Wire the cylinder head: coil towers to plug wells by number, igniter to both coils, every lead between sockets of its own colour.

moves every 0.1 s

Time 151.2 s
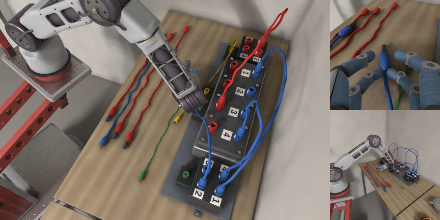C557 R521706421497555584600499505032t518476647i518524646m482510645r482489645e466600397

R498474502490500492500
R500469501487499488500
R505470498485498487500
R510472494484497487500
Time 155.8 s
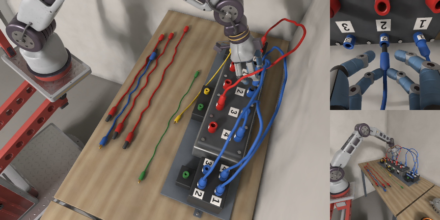C557 R573664385546586481539500592032t518476647i518524646m482510645r482489645e456580419

R500511500
R500513500
R500515500
R499516500
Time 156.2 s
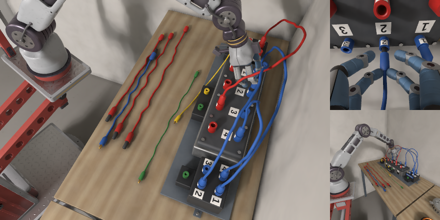C557 R573668385547586480539500592032t518476647i518524646m482510645r482489645e457580419

R499518500
R499516500
R500519501
R499521501
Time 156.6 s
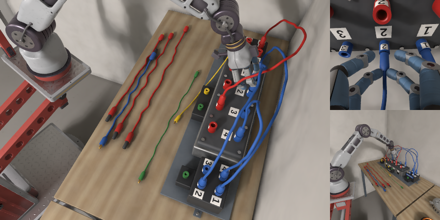C557 R573671385548585480539500592032t518476647i518524646m482509644r482488645e457581419

R500517500
R500513500
R499508500
R499503500
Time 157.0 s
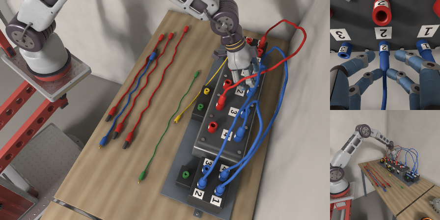C557 R573672385548585480539500592032t518476647i518524646m482509644r482488645e457581419

R500499500
R500497500
R500497500
R500497500
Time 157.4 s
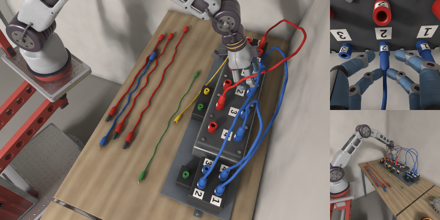C557 R573671385546587481539500592032t518476647i518524646m482509645r482489645e458581419

hold
Rm500481490
Rr500517491
Rt500504500i500497500m500504502r500496502
Ri500496500m500512502r500491502
R499498500m500514502r500489502
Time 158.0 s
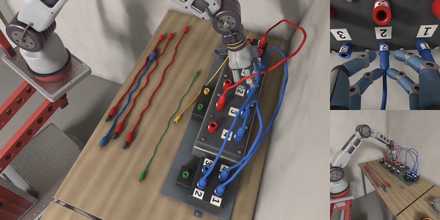C557 R573670385546586480539500592027t518479647i518522646m482512646r482486646e458581419

R497500501m500510501r500492501
R493500502m500503500r500498500
R488499505m500499500
R480497507499498503500
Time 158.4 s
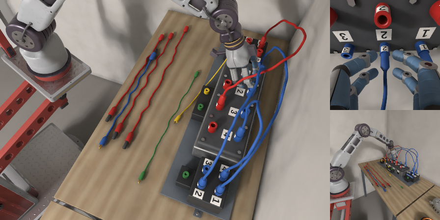C557 R570670386547586480539500592024t518480647i518520646m482521647r482479647e456579419

R471496508497494507500
R464497504495491511500
R461501499494489514500
R461504494493488515500
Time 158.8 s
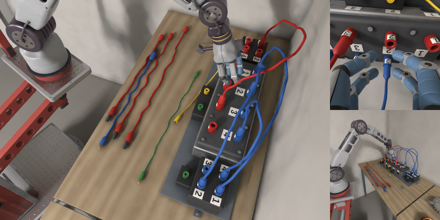C557 R557669388537591480528509595024t518480647i518520646m482520647r482480647e449574421

R461506492493488516500
R461507491493488516500
R462508490493488516500
R461507490493488515500
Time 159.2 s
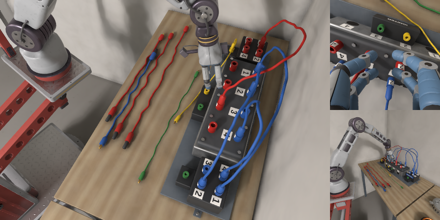C557 R540672385521595477508522597024t518480647i518520646m482520647r482480647e445570421

R462508491493488516500
R462507491493488516500
R463508490492488516500
R462508490492488515500
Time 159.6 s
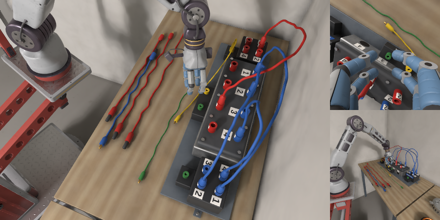C557 R524675382504595470486530594024t518480647i518520646m482520647r482480647e441568422

R463509491493488515500
R464508491493488516500
R464509490493488516500
R464509491493488516500
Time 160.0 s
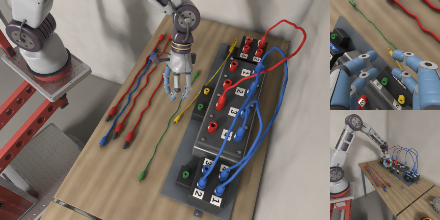C557 R509678378490592461463533587024t518480647i518520646m482520647r482480647e439567423

R464509491493488516500
R464510492493488515500
R464511492493488515500
R464511492492488515500
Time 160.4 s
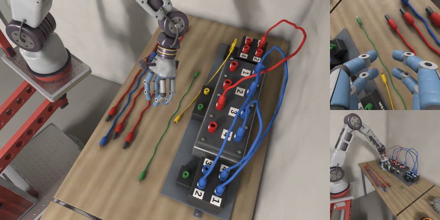C557 R493682375479584451442530576024t518480647i518520646m482520647r482480647e438566423

R465512492492488516500
R465512492493487516500
R466514492493487516500
R466515493493488515500
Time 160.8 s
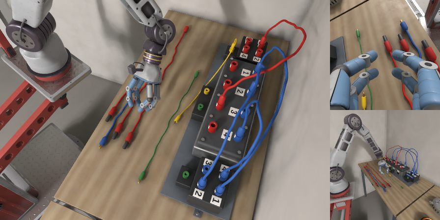C557 R479687372471573439424521561024t518480647i518520646m482520647r482480647e439566424

R467517493493488515500
R468519493493488515500
R470523494493488515500
R477523496494490513500
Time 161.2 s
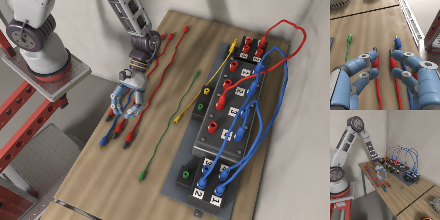C557 R466694369468561427411508545024t518480647i518520646m482520647r482480647e445570424

R486520498495492510500
R494513499497495506500
hold
hold
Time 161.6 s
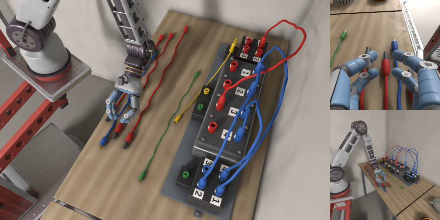C557 R462699368469555422407501538024t518480647i518520646m482520647r482480647e452575423

R500500500
hold
R500501500t500502500i500499500m500498500r500502500
R499506500500501500500t500504500i500496500m500496500r500504500
R498512501t500510496i500487495m500486495r500514495
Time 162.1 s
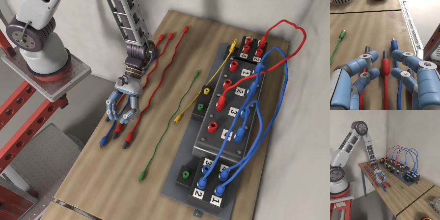C557 R462701368468555423408501539019t518483647i518518646m482518647r482482647e452576423

R499516501500501500500t500501500i500499500m500499500r500501500
R500516500t500500501i500501500m500500501r500501500
R500512500t500510497i500487496m500487495r500514495
R500507500t500499501i500501502m500501501r500498501
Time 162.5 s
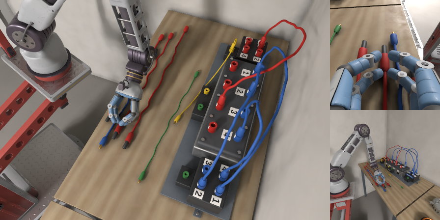C557 R461706369467555423408501539002t518491645i518509644m482511645r482490644e457580422

Rt500497501i500503502
Rt500493502m500506502r500493502
hold
Rm500501500r500499500
hold
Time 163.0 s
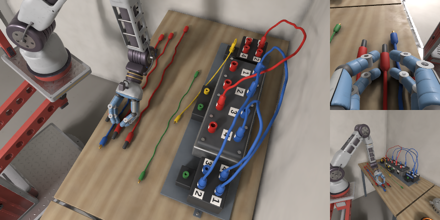C557 R461707369468555423408501539015t518484647i518516646m482516647r482484646e458581422

Rt500491500i500509500m500480491r500520491
hold
Rm500481490r500519490
Rt500498500m500481490r500519490
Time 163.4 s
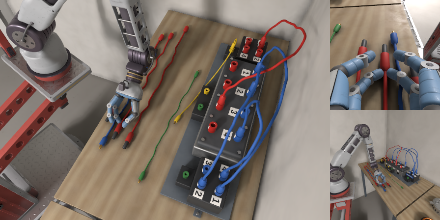C557 R461707369468555423408501539031t518476647i518523647m482510644r482489644e458581422

hold
hold
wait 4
R500497500
R500492500500500499500
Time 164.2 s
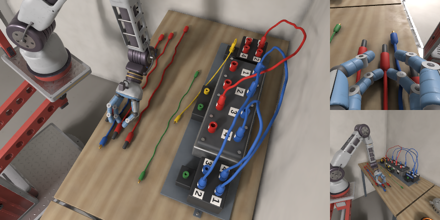C557 R461707369468555423408501539033t518475647i518524647m482510644r482490644e457580422

R498481499502500495500
R497471499505500489500
R496463498507500485500
R498462499508499483500
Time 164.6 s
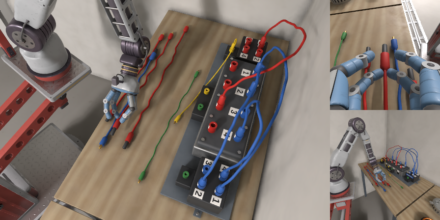C557 R461697368475562426409511540033t518475647i518524647m482510644r482490644e443569423

R503464502508499482500
R510468507508499482500
R516472510508499482500
R520476511508499481500
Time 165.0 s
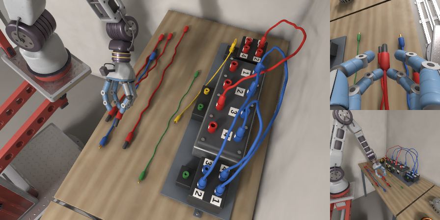C557 R465684371494574433413530540033t518475647i518524647m482510644r482490644e419557427

R522479512508499481500
R523481512508500482500
R523482512508500482500
R523484512509500482500
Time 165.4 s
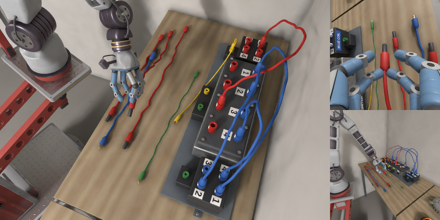C557 R475676375514579440423547544033t518475647i518524647m482510644r482490644e407554430

R523485513509501482500
R524486513509502482500
R524487514509502482500
R524487514510502482500
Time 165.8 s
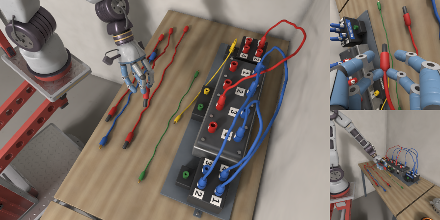C557 R485670380533579449438559552033t518475647i518524647m482510644r482490644e401553432

R524487514510503483500
R525488514511505483500
R526488514511505484500
R527489514511506484500
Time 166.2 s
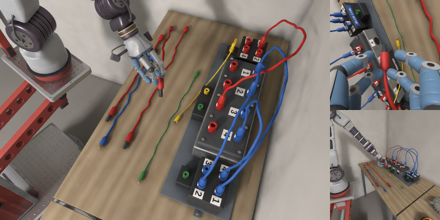C557 R496665386549576457457564564033t518475647i518524647m482510644r482490644e399552433

R528490513511507485500
R529491513512508485500
R530490512513508486500
R530491511513509487500
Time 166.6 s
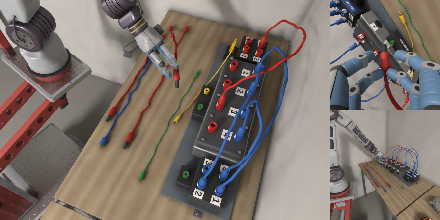C557 R508661391559571462477560577033t518475647i518524647m482510644r482490644e402553432

R531492510513510489500
R532494510514511490500
R533494508515511491500
R534495507515511492500
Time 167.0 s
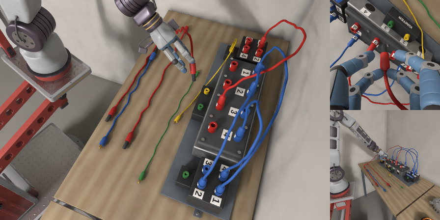C557 R521659394564568466498547588033t518475647i518524647m482510644r482490644e410554431

R534497505515512494500
R533498504515513496500
R531499502514512499500
R528500501513511500500
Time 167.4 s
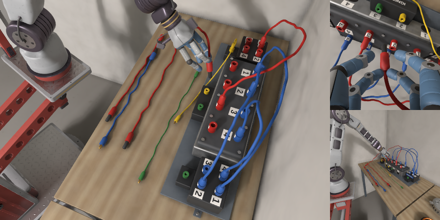C557 R535658396563571468516528595033t518475647i518524647m482510644r482490644e420557430

R527502499513510501500
R526502498514510502500
R526503496514510504500
R525504496514510505500
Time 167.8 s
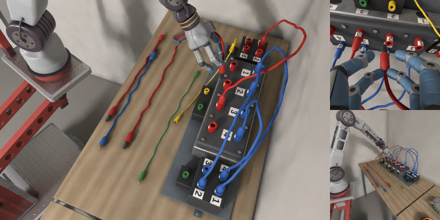C557 R545659394557578473530511595033t518475647i518524647m482510644r482490644e429561428

R523504496513509506500
R517503497510507505500
R511502498506504503500
hold
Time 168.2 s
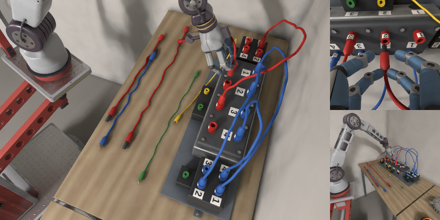C557 R552660393549584479539500592033t518475647i518524647m482510644r482490644e438566425

hold
R499499500500500500500
hold
hold
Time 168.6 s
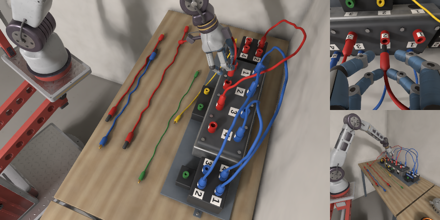C557 R552661393549585479539500592033t518475647i518524647m482510644r482490644e438566425

R501502501
R501504502
R501506502
R500506501
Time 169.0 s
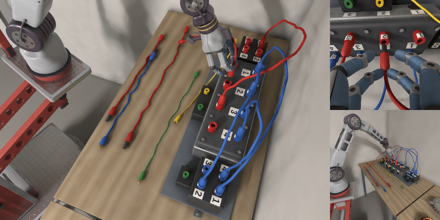C557 R553662393549585479539500592033t518475647i518524647m482510644r482490644e439566425

R500508501
R500509501
R500512500
R500514500
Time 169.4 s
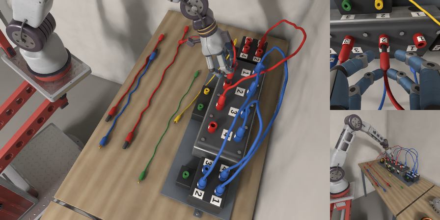C557 R553665393549585479539500592033t518475647i518524647m482510644r482490644e440567425

R500515500
R500516500
R500518500
R499516500
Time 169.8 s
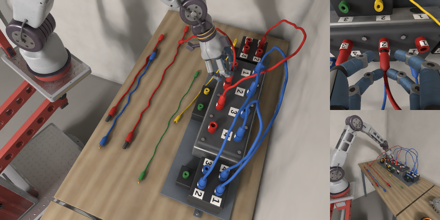C557 R553669393550584479539500592033t518475647i518524647m482510644r482489644e442568424

R499520500
R499522500
R500519500
R499512501501500503500
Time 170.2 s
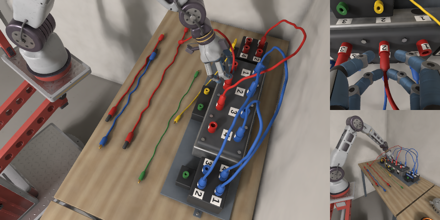C557 R553672393551583479539500592033t518475647i518524647m482510644r482489643e443569424

R499508501
R499503501
R499499501
R499497501
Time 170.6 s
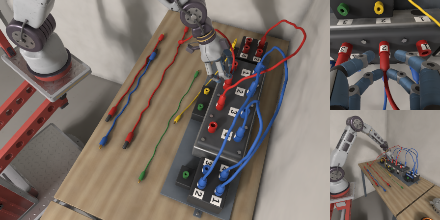C557 R553671393549584479539500592033t518475647i518524647m482510644r482489644e443569424

hold
hold
hold
Rt500502500i500498500m500505503r500494503
Rm500505502
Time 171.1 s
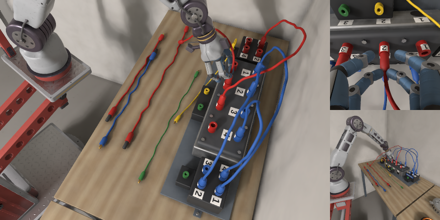C557 R553671393548585480539500592032t518476647i518524647m482510644r482489644e443569424

Rt500506498i500492498m500497499r500502500
R499499500t500503500i500497500m500508501r500493501
R497499501r500494501
R492498503
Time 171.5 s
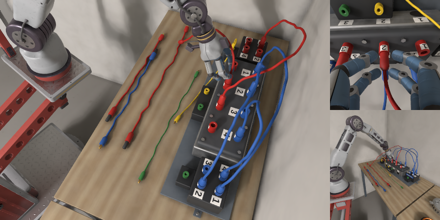C557 R552671394549585480539500592024t518480646i518520646m482516646r482483646e442568424

R486498506
R477496512502503502500
R470496520504506505500
R470499533506508508500
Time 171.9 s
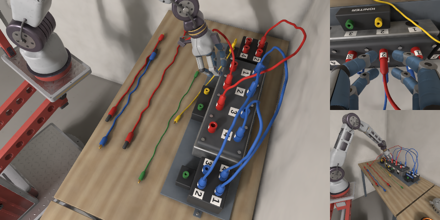C557 R544669399546587480543498590024t518480647i518520646m482519647r482480647e436564427

R474506544508510509500
R478510551509511510500
R480510552509511511500
R482511553509511511500
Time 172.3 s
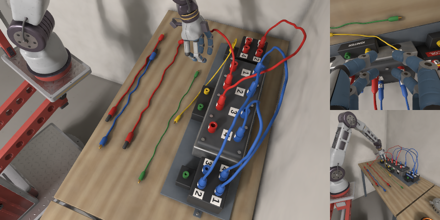C557 R535672418531594485556495583024t518480647i518520646m482519647r482480647e434563433

R483511553509512511500
R483512553509512510500
R483512553510511510500
R483514553510511511500
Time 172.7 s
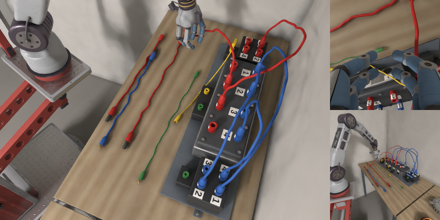C557 R528677440517598493569493572024t518480647i518520646m482519647r482480647e437565440

R484514552510511511500
R485517551509511511500
R485519550509511510500
R487525547509512510500
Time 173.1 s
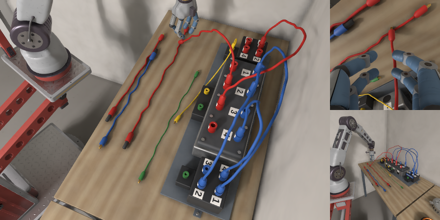C557 R522684462502600504581496559024t518480647i518520646m482519647r482480647e442568446

R490528541509511510500
R495528525508509508500
R499523511506506505500
R501513501
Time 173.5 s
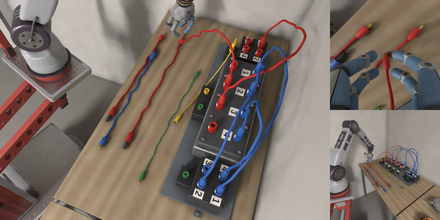C557 R519694473493599515588499548024t518480647i518520646m482519647r482480647e450574449

hold
R500500499500500500500
hold
hold
R502505499499497500500t500503500i500497500m500497500r500504500
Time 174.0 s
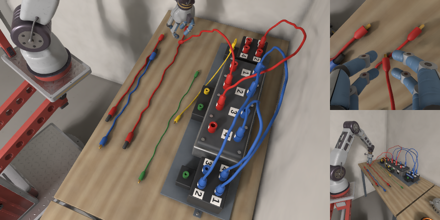C557 R519696473492598516588499547024t518480647i518520646m482519647r482480647e451575449

R504511498499494499500t500504499i500494498m500494498r500506498
R505515496499494499500t500516494i500477491m500476490r500524490
R504513495499496499500t500502500i500499500m500499500r500501500
R503510496t500506499i500492498m500492498r500508498
